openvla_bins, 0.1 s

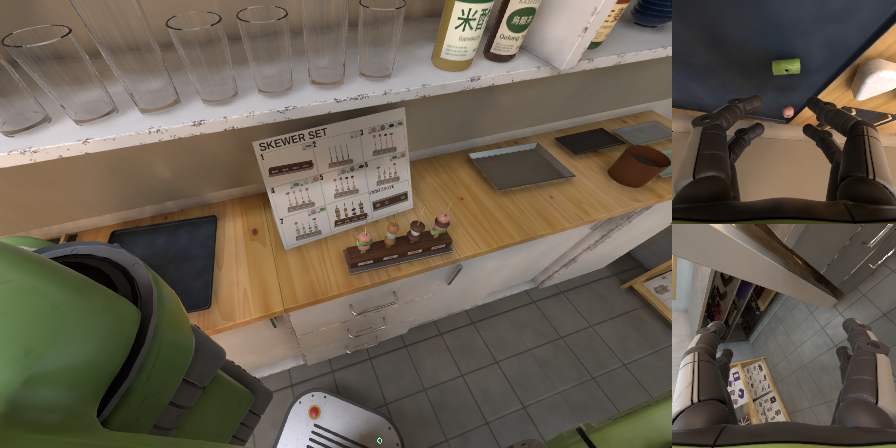R 641 430 381, 43 89 14, -70 23 68, 126, tips 18 -74 147, 18 74 147, -18 74 147, -18 -74 147. L -549 99 658, -29 14 95, -86 40 -32, 48, tips 19 32 147, 18 -32 147, -18 -32 147, -18 32 147. Base. Head 19 52. Camera 666, 0 -61 -79

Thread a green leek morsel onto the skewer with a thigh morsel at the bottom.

128 128 128 128 128 128 255 128 128 128 128 128 128 128 128 128 128 128 128 127 130 130 130 123 120 96 128 128 128 128 128 128 128 128 128 128 128 128 128 128 128 128 128
